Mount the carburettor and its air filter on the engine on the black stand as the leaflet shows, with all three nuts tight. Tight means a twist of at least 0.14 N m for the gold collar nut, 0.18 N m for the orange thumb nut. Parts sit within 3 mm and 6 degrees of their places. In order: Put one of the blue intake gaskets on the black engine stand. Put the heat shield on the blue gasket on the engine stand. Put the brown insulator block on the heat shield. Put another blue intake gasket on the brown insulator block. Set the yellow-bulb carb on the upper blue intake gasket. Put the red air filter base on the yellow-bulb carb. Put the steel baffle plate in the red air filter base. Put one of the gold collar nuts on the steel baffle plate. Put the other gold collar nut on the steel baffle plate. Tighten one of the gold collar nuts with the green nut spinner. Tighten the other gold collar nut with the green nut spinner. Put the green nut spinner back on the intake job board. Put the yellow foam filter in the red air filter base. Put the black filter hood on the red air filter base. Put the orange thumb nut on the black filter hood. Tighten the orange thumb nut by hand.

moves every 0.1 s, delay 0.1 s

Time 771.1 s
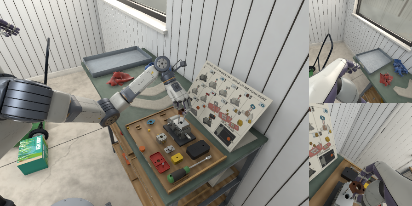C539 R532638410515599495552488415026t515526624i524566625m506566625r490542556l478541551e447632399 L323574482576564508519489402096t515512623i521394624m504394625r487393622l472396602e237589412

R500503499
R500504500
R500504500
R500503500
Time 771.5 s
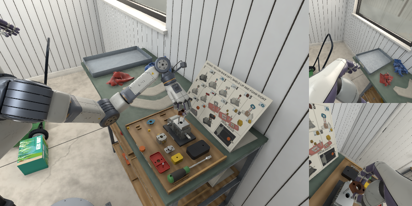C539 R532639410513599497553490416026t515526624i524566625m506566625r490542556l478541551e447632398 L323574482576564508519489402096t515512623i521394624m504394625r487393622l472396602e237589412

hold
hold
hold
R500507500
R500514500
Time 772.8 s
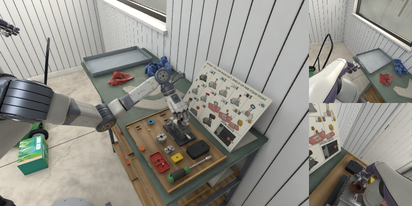C539 R532653410513599496553490416026t516525624i524567626m506566625r489543556l478541551e443637395 L323574482576564508519489402096t515512623i521394624m504394625r487393622l472396602e237589412

hold
Rt500506499i500497499m500497499
Rt500502500i500499500m500499500
Rt500499500i500501500m500501500
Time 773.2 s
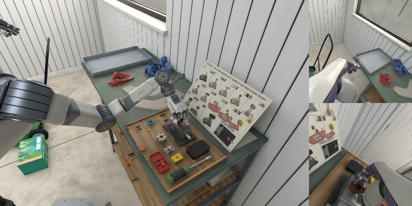C539 R532654410513599497553490416027t515525624i524567626m506566625r489543556l478541551e443637395 L323574482576564508519490402096t515512623i521394624m504394625r487393622l472396602e237589412

Rt500497500i500504500m500503500
R500500500t500495500i500505500m500505500
Rt500495500i500506500m500507500r500498503l500499504
Rt500498500i500503500m500504500r501497504l500499503
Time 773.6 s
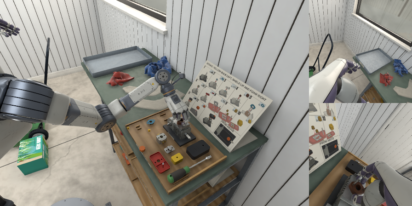C539 R532654410513599497553490416033t515522624i524570626m506569626r489543556l478541551e443637395 L323574482576564508519490402096t515512623i521394624m504394625r487393622l472396602e237589412

Rr500498506l501498505
R500499500t500501500l501500503
R500490500r500500503l500500503
R500479500r500500502l500500502
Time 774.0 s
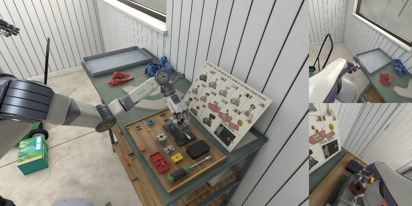C539 R532654410513599496553490416039t515520624i524573626m506573626r490540563l478540556e443637395 L323574482576564508519490402096t515512623i521394624m504394625r487393622l472396602e237589412

R500466500r500500502
R500462500r500500502l501500502
R500465500r500500502
R500473500l500500501
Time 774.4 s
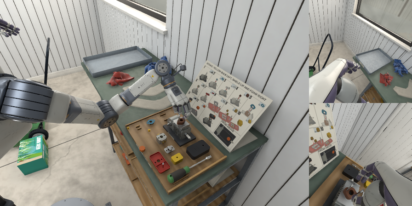C539 R532641410513599497553490416038t515520624i524573626m506573626r490540565l479540559e445634398 L323574482576564508519490402096t515512623i521394624m504394625r487393622l472396602e237589412

R500485500l500499501
hold
hold
hold
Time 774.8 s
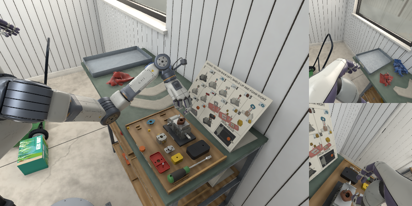C539 R532635410513599497553490416038t515520624i524573626m506573626r490540566l478539560e447631400 L323574482576564508519490402096t515512623i521394624m504394625r487393622l472396602e237589412

Rt500499500i500502500m500499499
Rt500493501i498509501m500491495
Rt500481501i496521501m499475477
Rt500473500i495526499m500474462
Rt500476498i494521497m501483460
Ri495511497m501494477
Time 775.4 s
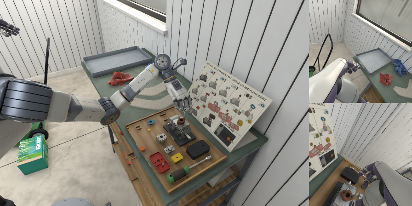C539 R532636410513599496553490416055t515502626i520595627m505548601r490540566l478539560e447631400 L323574482576564508519490402096t515512623i521394624m504394625r487393622l472396602e237589412

Rm500499489
Rm500500495
hold
R497498502500499500500t500515501i499489502
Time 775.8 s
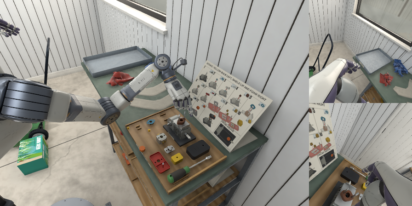C539 R532636410513599496553490416071t515488623i516606624m506543576r490540566l478539560e447631400 L323574482576564508519490402096t515512623i521394624m504394625r487393622l472396602e237589412

R490495505500496501500t500516500
R478497511500493502500t500513497i500487500
R464505518500490503500t500509492i500489493e475512499
R453514523500489504500t501511484i500489488
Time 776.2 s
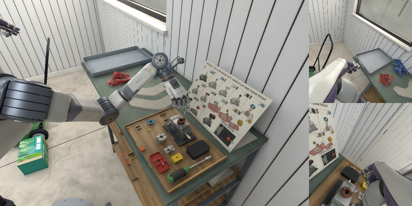C539 R528634412512599497557491418049t515504623i515593626m506543575r490540566l478539560e445632400 L323574482576564508519490402096t515512623i521394624m504394625r487393622l472396602e237589412

R449517525500488504500t501509486i501489484
R449519525500488504500i500497493e470519487
R451522524500487504500i501497494e483523475
R458531520500487504500t499504500i500497499m500500499r500500499l500500499e494525467
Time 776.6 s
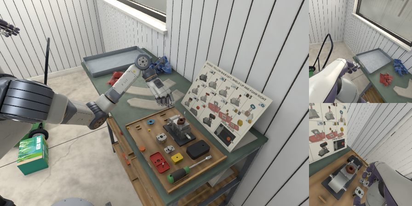C539 R509640422508600499570494429030t516515607i516578610m506543575r490540566l478539560e431638398 L323574482576564508519489402096t515512623i521394624m504394625r487393622l472396602e237589412

R468543516500487504500t499501500i500499498m500501500r501500500e494523466
R480552510500488504500t500505499i500497500m500500499r500500499e493521467
R491556505500489504500t500499500i500501499m500500501r500500501l501500500e492517471
R498549501500491503500e496513475
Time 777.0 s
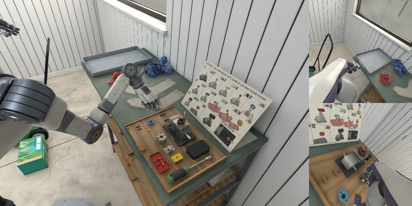C539 R495656428504600499581497442027t516518607i516576608m506544574r490540566l478539559e428647385 L323574482576564508519490402096t515512623i521394624m504394625r487393622l472396602e237589412

R500537500500493503500t500497500e503510479
R501521500e507506484
R501512500501498501500
R500506500m500500499
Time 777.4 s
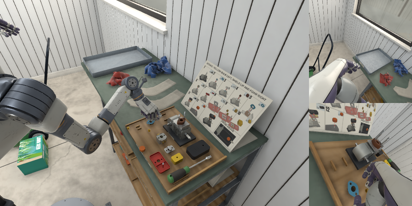C539 R494670429500600499586500450029t516517607i516577608m506544575r490540566l479539559e428651377 L323574482576564508519490402096t515512623i521394624m504394625r487393622l472396602e237589412

hold
hold
hold
R500507500500499500500
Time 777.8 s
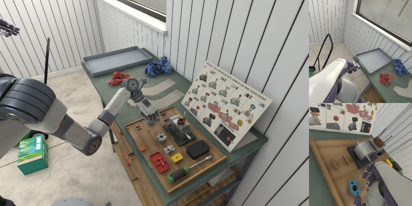C539 R494673429500600500587500450029t516516607i516577608m506544574r490540566l479539559e428652376 L323574482576564508519489402096t515512623i521394624m504394625r487393622l472396602e237589412

R500514501
R500518500
R500515500
R500509500
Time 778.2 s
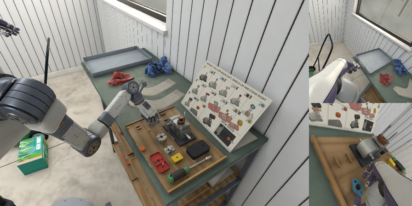C539 R494677429500600500587500451029t516516607i516577608m506544574r490540566l479539559e428652375 L323574482576564508519490402096t515512623i521394624m504394625r487393622l472396602e237589412

hold
hold
Rt501505500i501494500
Rt500504500i500499499
Rt500504499i500497499m500500499r500500498l500500499
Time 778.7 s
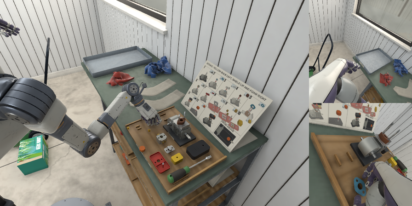C539 R494679429500600500587500451028t516517607i516576608m506544574r490540566l479539559e427653374 L323574482576564508519490402096t515512623i521394624m504394625r487393622l472396602e237589412

Rt500503500i500495500m500500501r500500499l500500501
Ri501496501m500500501l500500501
Rt501502500i501496500r500500501
Ri501496500
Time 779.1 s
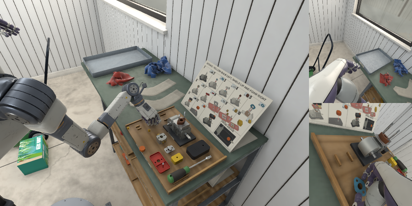C539 R494679429500600500587500451020t516522607i517571608m506544574r490540565l479539560e427653374 L323574482576564508519490402096t515512623i521394624m504394625r487393622l472396602e237589412

Rt501503500i500497500
Rt500499500i499500500
Rt500502499i500498499m500500499r500500499l500500499
Rt500503499i501497499m500500497r500500497l500500497
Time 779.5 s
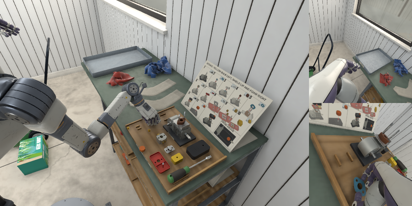C539 R494679429500600500587500451018t517523607i517569608m506544575r490540566l479539560e427652374 L323574482576564508519490402096t515512623i521394624m504394625r487393622l472396602e237589412

Rt500504499i501496499
Ri501495499m500500497r500500497l501500497
Rm500500497r500500497l501501498
Ri500496499m500500497r500501498
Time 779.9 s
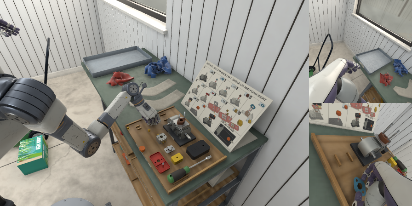C539 R494679429500600500587500451017t517524606i518568607m506544571r490540563l479539557e427652374 L323574482576564508519490402096t515512623i521394624m504394625r487393622l472396602e237589412

Rm500500497r500501498l500501498
R500497500
R500490500
R501477500
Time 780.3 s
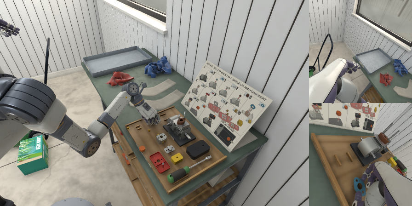C539 R494679429500600500587500451017t517524607i517568608m506544568r490541561l479540555e427652374 L323574482576564508519490402096t515512623i521394624m504394625r487393622l472396602e237589412

R500464500
R500452500
R501446500
R508445497e514487521
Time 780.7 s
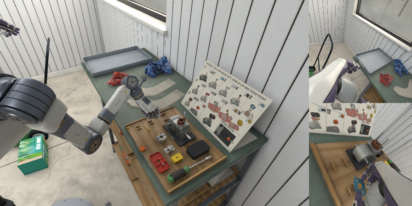C539 R494669429500600500587500451016t517525607i517568608m506544567r490541560l479540554e429651378 L323574482576564508519490402096t515512623i521394624m504394625r487393622l472396602e237589412

R517449492e512485525
R529459485e515486521
R540472479
R548484475
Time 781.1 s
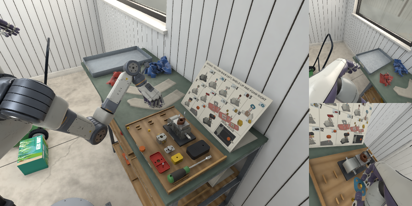C539 R500646426500600500587501451016t517525606i517568608m506544567r490541560l479540554e434646386 L323574482576564508519490402096t515512623i521394624m504394625r487393622l472396602e237589412

R552492474
R552495474
R549495475e526491497
R540498480e516491502
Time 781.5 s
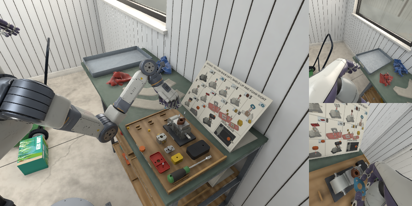C539 R517642417499600500587501451016t517525606i517568608m506544567r490541560l479540554e447642385 L323574482576564508519490402096t515512623i521394624m504394625r487393622l472396602e237589412

R526503487e507495502
R513507494
R506505497
hold
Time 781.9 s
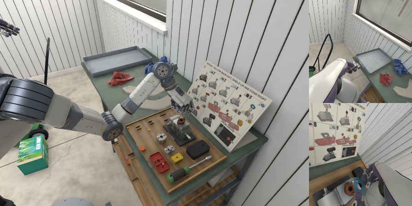C539 R531642410499600500587501451016t517525606i517568608m506544567r490541560l479540554e451640386 L323574482576564508519490402096t515512623i521394624m504394625r487393622l472396602e237589412

R501501499
hold
hold
hold
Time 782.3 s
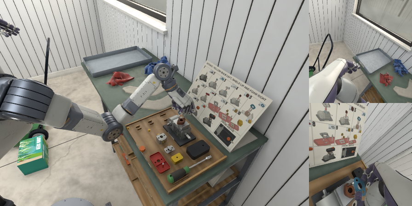C539 R532643410500600500587500451016t517525606i517568608m506544567r490541560l479540554e452640385 L323574482576564508519489402096t515512623i521394624m504394625r487393622l472396602e237589412

R499502501499499500500
R499505501499498500500
R499506500499498500500
R500506500
R500504500
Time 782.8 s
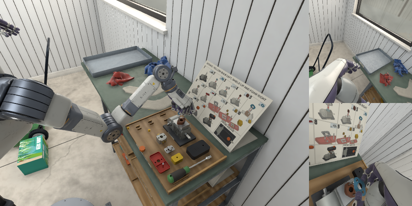C539 R532644410500600499588500453016t517525606i517568608m506544567r490541560l479540554e451641384 L323574482576564508519490402096t515512623i521394624m504394625r487393622l472396602e237589412

R500504500
hold
hold
hold
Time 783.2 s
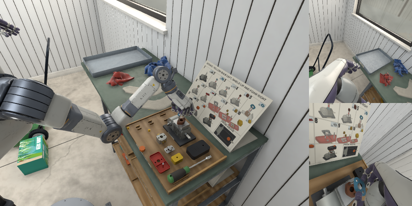C539 R532646410500600499588500453016t517525606i517568608m506544567r490541560l479540554e450641384 L323574482576564508519490402096t515512623i521394624m504394625r487393622l472396602e237589412

R500501500503500498500
R499502500507500496500
R499503499511500494500
R499504499514499493500
R500504499515499492500
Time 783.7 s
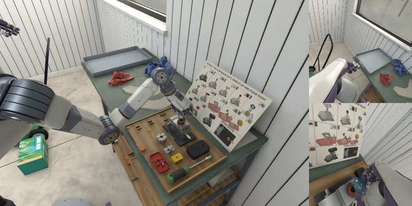C539 R532646410504600507588500453016t517525606i517568608m506544567r490541560l479540554e448643383 L323574482576564508519490402096t515512623i521394624m504394625r487393622l472396602e237589412

R499504499515500492500
R500504499514501492500e486513482
R500506499514500492500e490515473
R500507499514500492500e492515468
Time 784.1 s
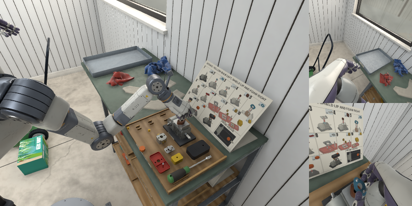C539 R532647410515595527588500453016t517525606i517568608m506544567r490541560l479540554e441648378 L323574482576564508519489402096t515512623i521394624m504394625r487393622l472396602e237589412

R500507499514500493500e492513468
R500509500511500495500e493510473
R500512500507500497500e495507477
R500516500e499506478
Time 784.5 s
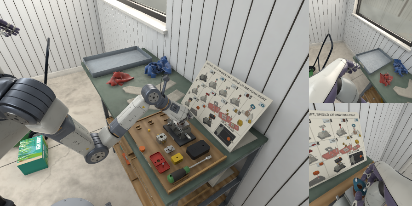C539 R532650410523587543588499453016t517525606i517568608m506544567r490541560l479540554e438653366 L323574482576564508519490402096t515512623i521394624m504394625r487393622l472396602e237589412

R501518500e503504478
R501514500500500500500e503503484
hold
hold
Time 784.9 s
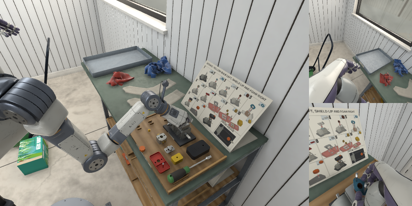C539 R532655410524586545588500453016t517525606i517568608m506544567r490541560l479540554e438655359 L323574482576564508519489402096t515512623i521394624m504394625r487393622l472396602e237589412

hold
Rt499502500i501495498r499501500
Rt500501500i501497499
Rt500500499i500500501r501500500
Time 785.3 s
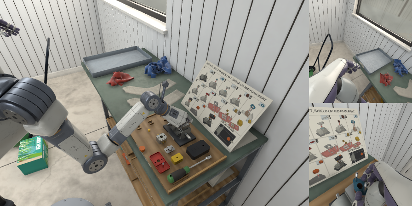C539 R532655410525586545588500453016t517525606i517568608m506544567r490541560l479540554e438655358 L323574482576564508519489402096t515512623i521394624m504394625r487393622l472396602e237589412

Rt500498500i500502500r501499500
Rt499495501i499505500
Rt498493501i499508499m500500502r500500501l500500501
Rt499496500i499505500m500500504r499500503l500499502
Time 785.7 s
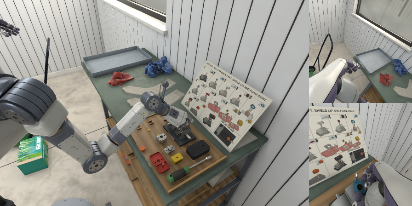C539 R532655410525586545588500453021t516521607i517572608m506544567r491540560l479540554e438655358 L323574482576564508519489402096t515512623i521394624m504394625r487393622l472396602e237589412

Ri500502500m500500505r499500504l500498503
Rt501500500m500500504r499500504
R500495500r500500502l500500502e505499497
R500486500r500500502e514497492
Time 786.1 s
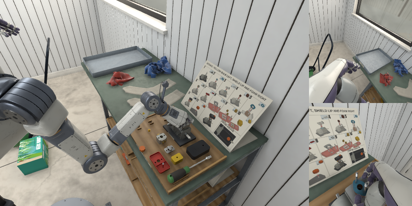C539 R532655410525586545588500453026t516518607i516575608m506544573r490540564l479538557e438655358 L323574482576564508519490402096t515512623i521394624m504394625r487393622l472396602e237589412

R500475500m500500501l501500501e520495494
R500467500l500500501e519494505
R500467501l500500501e513493516
R500472501e509494517
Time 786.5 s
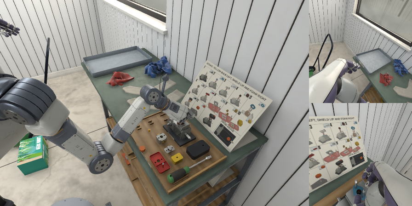C539 R532645410525586545588499453026t516518607i516575608m506543574r490540566l479539559e444653357 L323574482576564508519490402096t515512623i521394624m504394625r487393622l472396602e237589412

R500481500
hold
hold
hold
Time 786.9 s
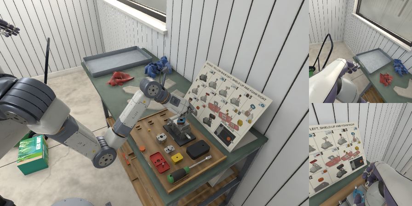C539 R532639410525586545588499453026t516518607i516575608m506543574r490540566l478539559e447652362 L323574482576564508519489402096t515512623i521394624m504394625r487393622l472396602e237589412

hold
hold
Rt501498503i500503505m500500504
Rt502491512i501513514m499505522
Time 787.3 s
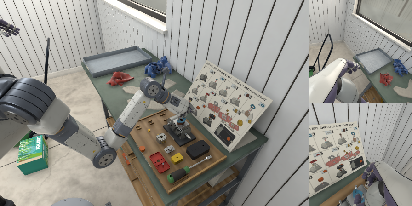C539 R532639411525586545588500453026t516518607i516575608m506543574r490540566l478539559e447652362 L323574482576564508519489402096t515512623i521394624m504394625r487393622l472396602e237589412

R500500500t500480517i502523516m499528544
Rt499474512i504524509m500552543
Rt500480504i506512502m501554525
Rt498491499i505505499m501535506
